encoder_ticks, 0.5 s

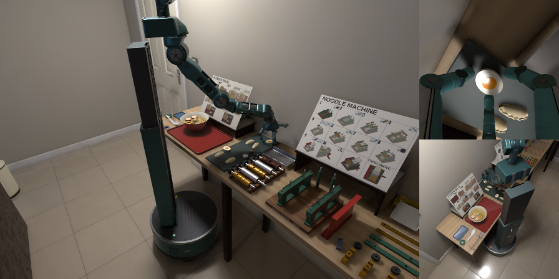R joints 12 35 46 35 -57 118, 602 -57 34, 0 0 -100, -80 -60 0, 54, tips 0 -35 152, 31 18 153, -30 17 152. Torso joints 788. Base. Camera 97 -1342 836, 8 86 -50, 99 -12 -5
2186,2444,2570,2450,1396,3388,54,0,-35,152,31,18,153,-30,17,152,788,0,0,2048

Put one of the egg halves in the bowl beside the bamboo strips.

2186,2444,2571,2450,1396,3389,39,0,-27,152,23,13,153,-24,14,152,787,0,0,2048
